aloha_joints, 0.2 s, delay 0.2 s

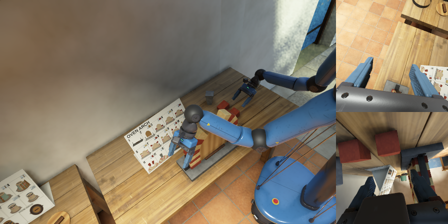R joints 12 4 80 55 -76 92, 523 -124 117, 33 75 -57, -91 41 0, 78. L joints 25 34 96 -28 -106 -140, 567 546 386, 11 55 -83, 98 -21 -1, 78. Torso joints 815. Base. Camera 255 868 1194, 46 -49 -74, -83 -53 -16
[0.430, 0.592, 1.673, -0.488, -1.845, -2.450, 0.83, 0.201, 0.065, 1.394, 0.968, -1.329, 1.600, 0.83, 0.815, 0.000, 0.000, 0.000]

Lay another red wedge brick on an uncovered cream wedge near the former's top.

[0.426, 0.596, 1.660, -0.490, -1.840, -2.446, 0.83, 0.201, 0.071, 1.383, 0.969, -1.327, 1.598, 0.83, 0.815, 0.004, -0.001, 0.018]
